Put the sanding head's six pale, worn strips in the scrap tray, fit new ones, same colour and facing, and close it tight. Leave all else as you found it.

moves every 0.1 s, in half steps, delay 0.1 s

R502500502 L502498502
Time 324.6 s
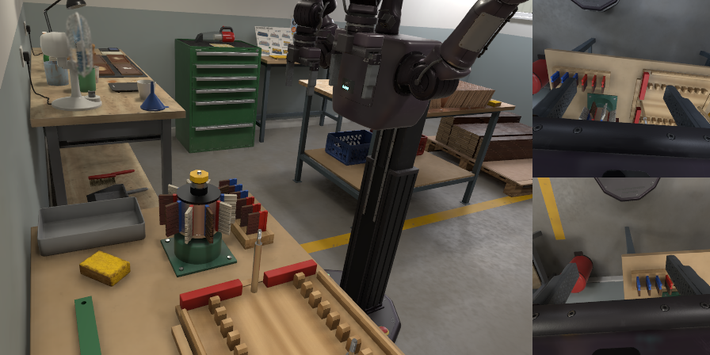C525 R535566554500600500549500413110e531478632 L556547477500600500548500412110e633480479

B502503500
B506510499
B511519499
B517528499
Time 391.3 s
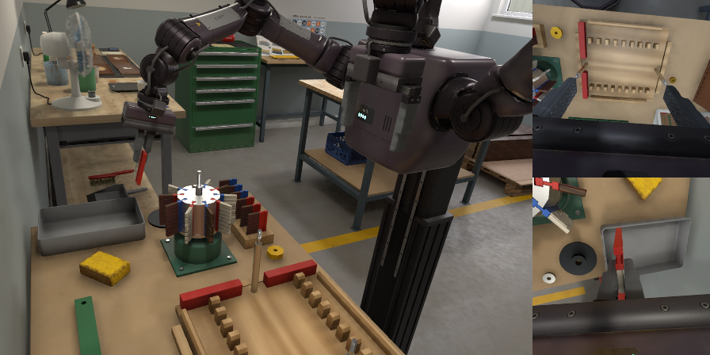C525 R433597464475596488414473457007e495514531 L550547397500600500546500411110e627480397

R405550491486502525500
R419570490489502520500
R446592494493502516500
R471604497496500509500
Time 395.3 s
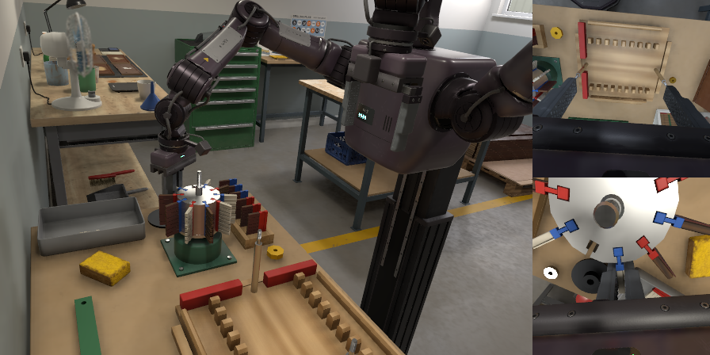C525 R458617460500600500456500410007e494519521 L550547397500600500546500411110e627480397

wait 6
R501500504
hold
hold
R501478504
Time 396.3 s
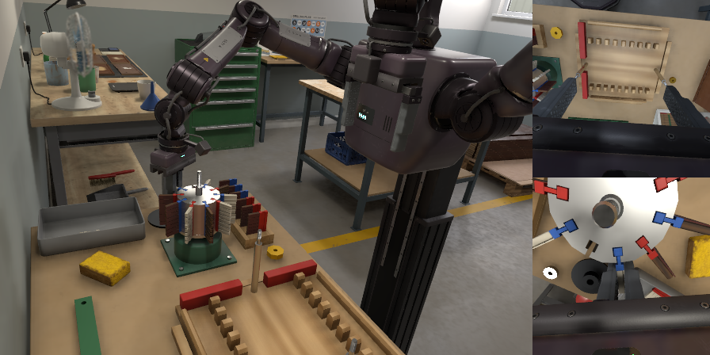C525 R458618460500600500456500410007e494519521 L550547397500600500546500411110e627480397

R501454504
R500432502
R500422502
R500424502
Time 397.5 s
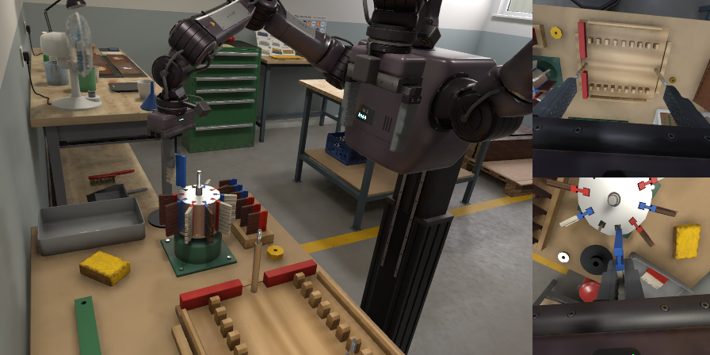C525 R455595461498600499453498412007e498508524 L550547397500600500546500411110e627480397

R396510531484534523500
R386516533480536526500
R386516533478538524500
R388522533478536522500
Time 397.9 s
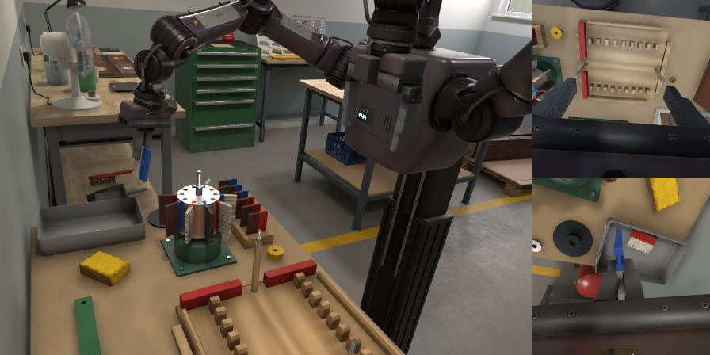C525 R430596467478597489432477430007e494515532 L550547397500600500546500411110e627480397

R392530530478534522500
R405548525477530520500
R420568521479526516500
R444588516484518511500
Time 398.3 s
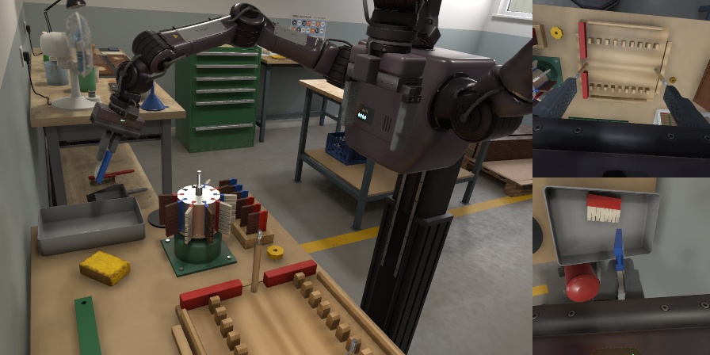C525 R407606474461590481423456454007e491526534 L550547397500600500546500411110e627480397

R467602510491510508500
R489606504495504505500
R500600500
R504578499
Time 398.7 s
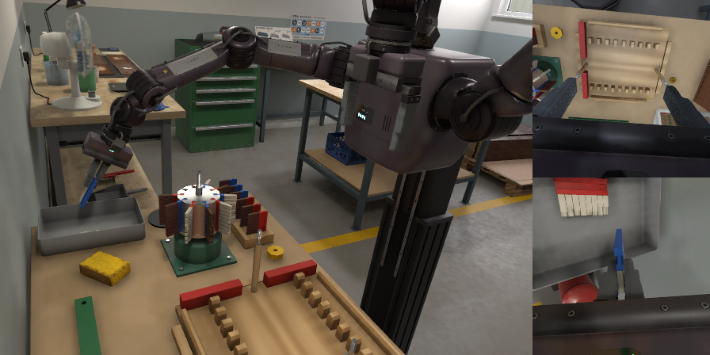C525 R400625476456587478422451462007e489537533 L549547398500600500546500411110e627480397

R506552501500500502523
R506526501
hold
hold
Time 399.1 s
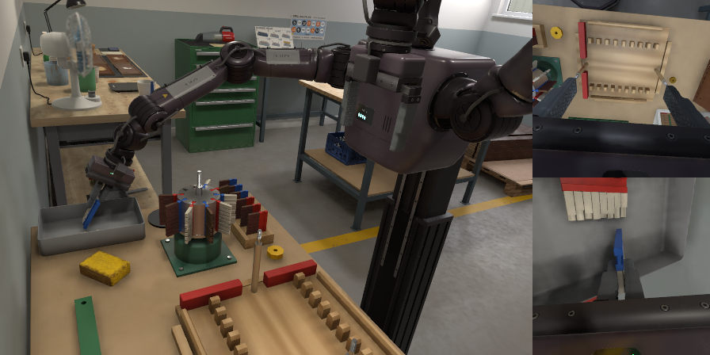C525 R400638476455587478422450463014e489545530 L550547397500600500546500411110e627480397

hold
hold
hold
hold
hold
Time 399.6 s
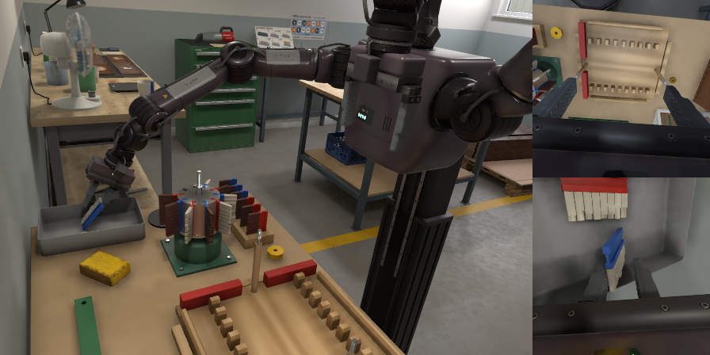C525 R400638476455587478422450463030e489545530 L550547397500600500546500411110e627480397

hold
R504496499
hold
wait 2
R507492503
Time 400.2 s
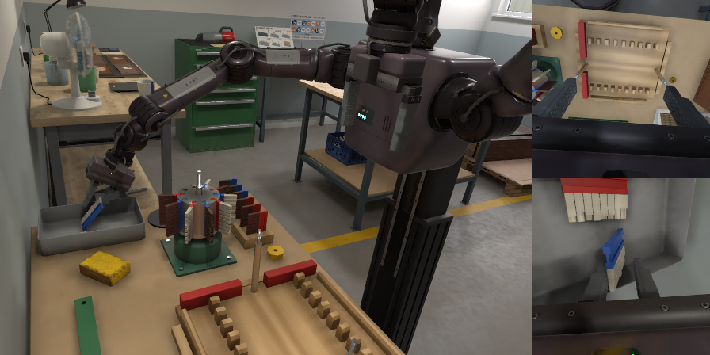C525 R400638475455587478422450462030e489545530 L550547397500600500546500411110e627480397

R522468508500502498500
R543440512499504496497
R569430508500508490497
R587434500501514484497
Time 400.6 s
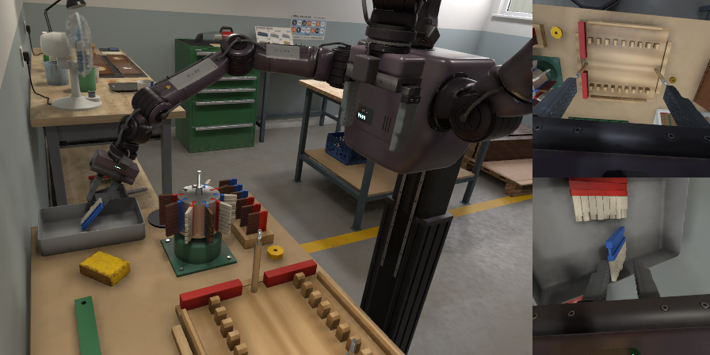C525 R407630477456588479420452465030e489536539 L549547397500600500546500411110e627480397

R596438493500520480500
R600442490502522475500
R600444490502522475500
R600444492502522477500e508462499
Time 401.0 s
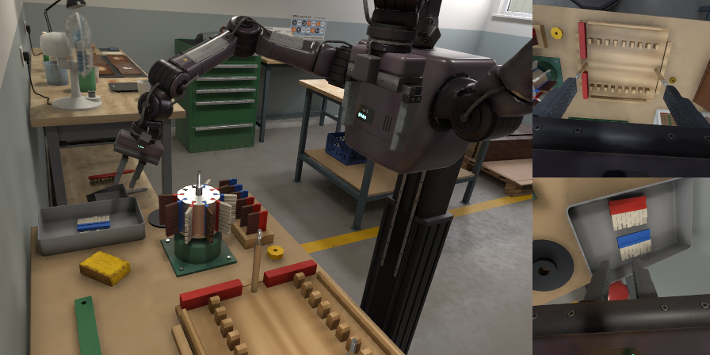C525 R428616475468593484409465477027e491527545 L550547398500600500546500411110e627480397

R600442492504522477500
R602440492506522477500
R602442492506522477500
R602444490506524479500e515456481
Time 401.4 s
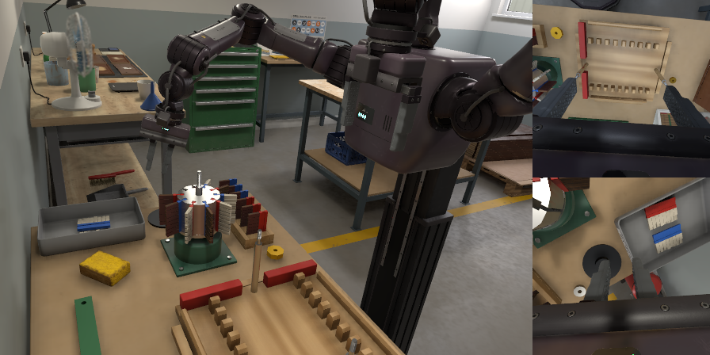C525 R450603473482598491402481492027e493519545 L550547398500600500546500411110e627480397

R606452489508524478500e521440472
R606470491508524478500e521446470
R586520494507520482500e506484475
R558568497506514487500e487524476
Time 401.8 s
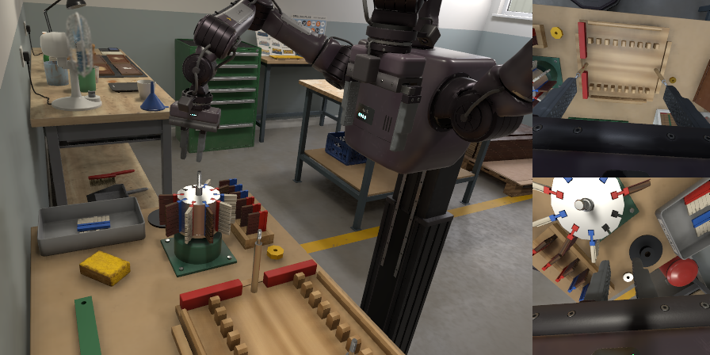C525 R471596470495600498401495510027e497510541 L550547397500600500546500411110e627480397

R528582499e482536479
R508574501
R502560502
R504544501e488534492
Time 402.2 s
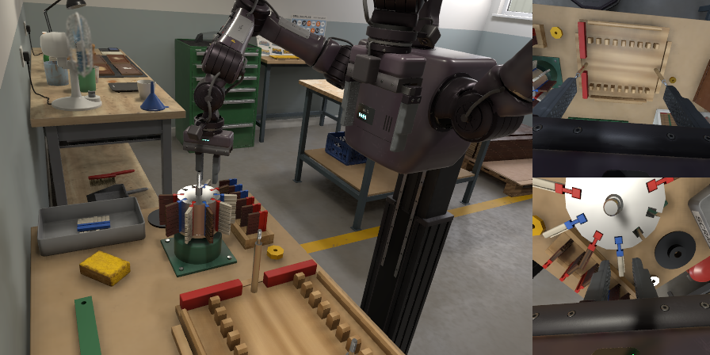C525 R477611470500600500401500514027e494515538 L549547397500600500546500411110e627479397

R504524501
hold
hold
R500498502500502500473
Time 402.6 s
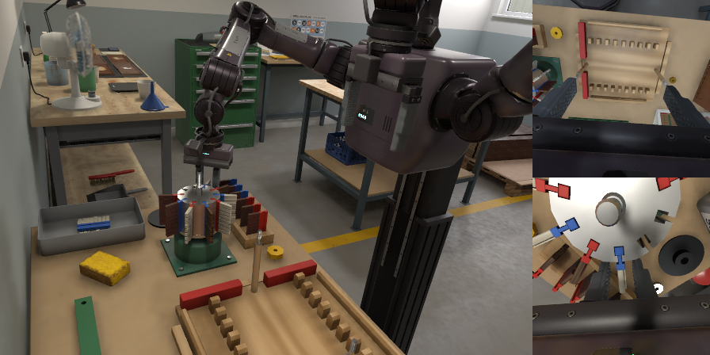C525 R477618470500600500401500514027e492520537 L550547397500600500546500411110e627480397

hold
hold
hold
hold
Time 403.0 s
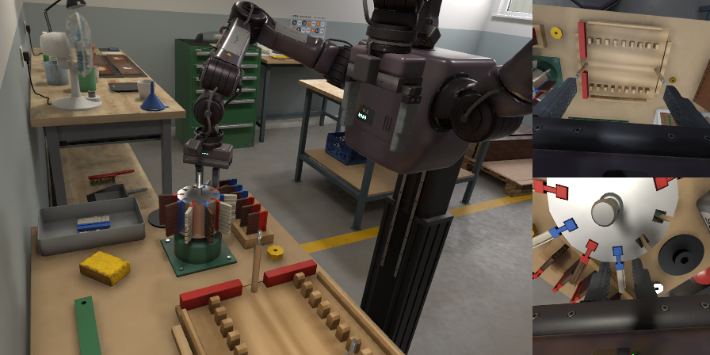C525 R477618470500600500401500515013e492520537 L550547397500600500546500411110e627480397

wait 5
R500498502
hold
hold
R502478502
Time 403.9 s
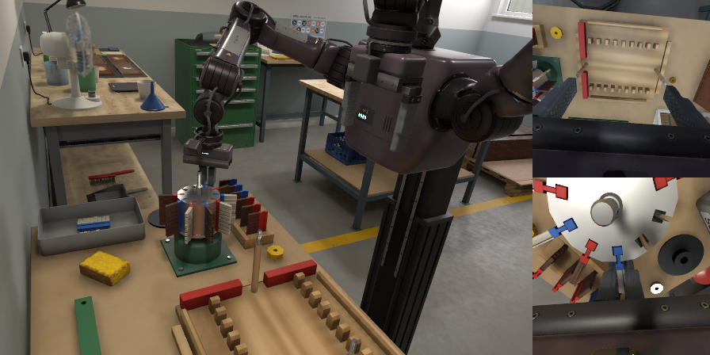C525 R477618470500600500401500515007e492520537 L550547397500600500546500411110e627480397

R502454502
R502434502
R503422504
R502426502e520452498
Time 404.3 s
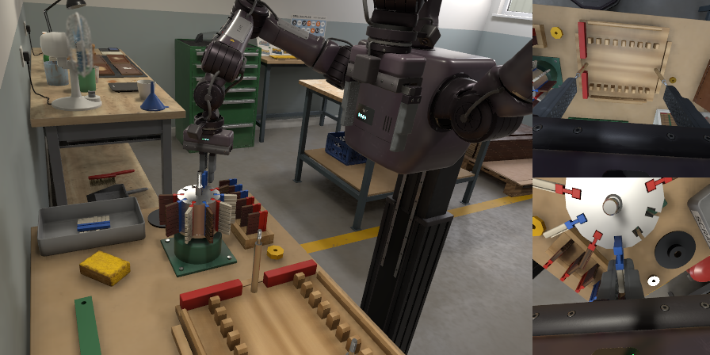C525 R477604470500600500401500514007e495514540 L550547397500600500546500411110e627480397

R502440502e521452494
R502466502e513476494
hold
R500500502
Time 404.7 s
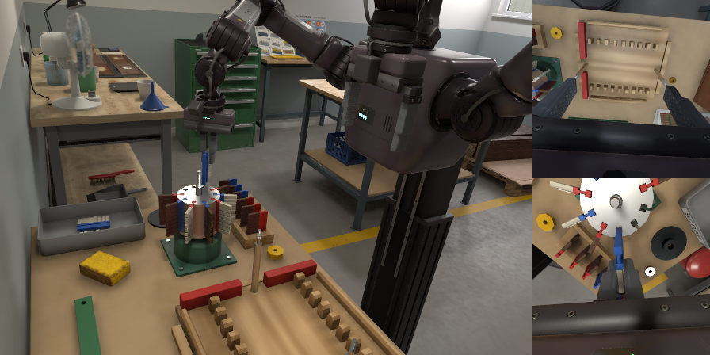C525 R477596470500600500401500515007e498507539 L550547397500600500546500411110e627480397

hold
R496498501498498500500
R469488498497490507500
R434480494494484513500
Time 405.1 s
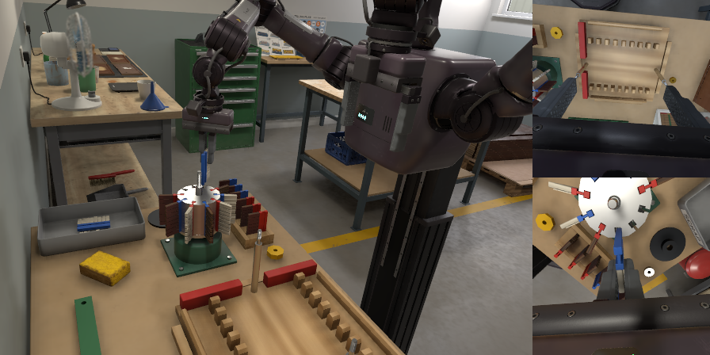C525 R473595470498600499401498511007e498507539 L550547397500600500546500411110e627480397

R404490487491476520500
R383508485491472526500
R375514484491470528500
R373514483493470530500e482534481
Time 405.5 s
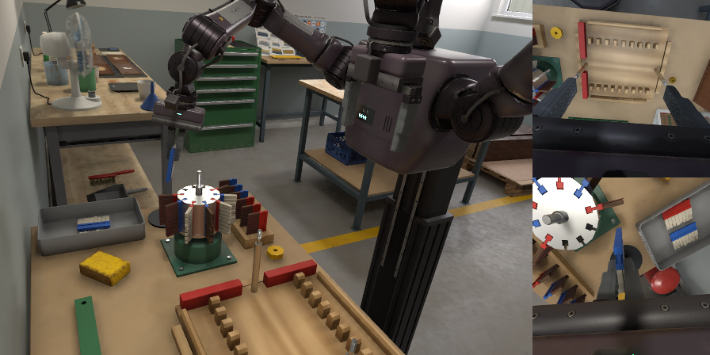C525 R449596466482598491402481492007e497509536 L550547397500600500546500411110e627480397

R375514484496470531500e478548480
R377520486496470531500e480550477
R384534487497472529500e479560471
R396552486499476527500
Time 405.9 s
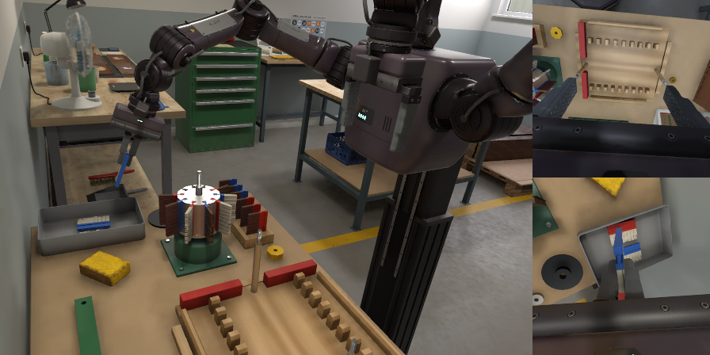C525 R421601463464592483413461471007e493520532 L550547397500600500546500411110e627480397

R419580490498482523500
R444600492499488516500
R473610497500494510500
R494608499
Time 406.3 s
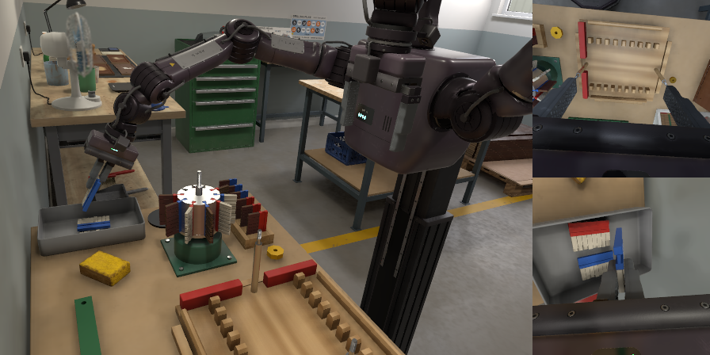C525 R407622461456587479421451463007e490534525 L550547397500600500546500411110e627480397

R502588502
R504560501498498500523
R504530501
hold
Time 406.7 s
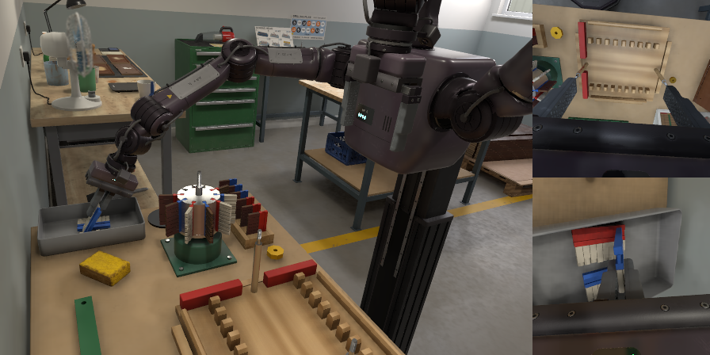C525 R407636461455587478422450462007e490543522 L550547397500600500546500411110e627480397

hold
R504498501
hold
hold
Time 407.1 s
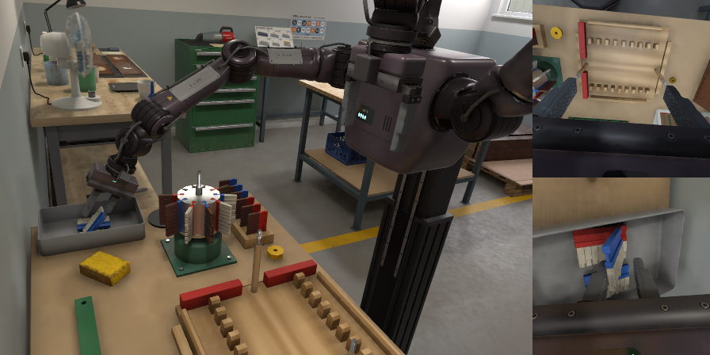C525 R407636461455587478422450462030e490543522 L550547397500600500546500411110e627480397

hold
R518462509
R531422515
R527394513500502500500
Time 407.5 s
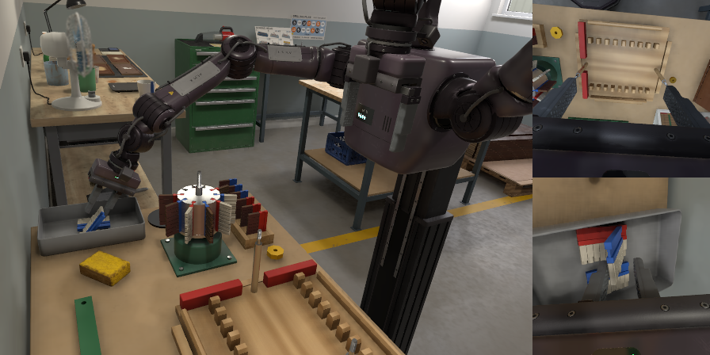C525 R410628462455587478422450462030e489536528 L549547397500600500546500411110e627480397

R525388504502504498500
R542394486500510490500
R568412469501516482497
R590442457502522475500
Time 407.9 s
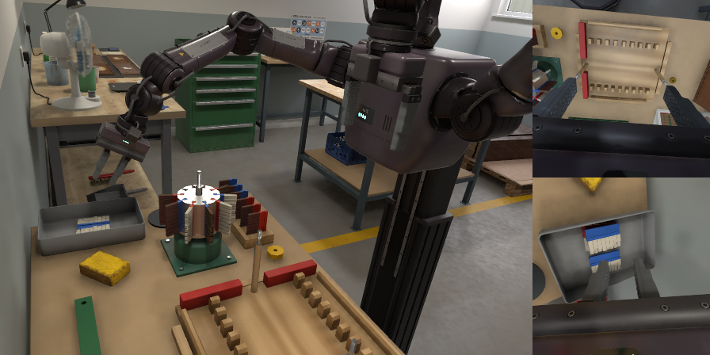C525 R417608460458589480418454467030e491526532 L550547398500600500546500411110e627480397

R605470450501526471500
R615488449502530469500
R617496450504532469500
R617500448507532470500
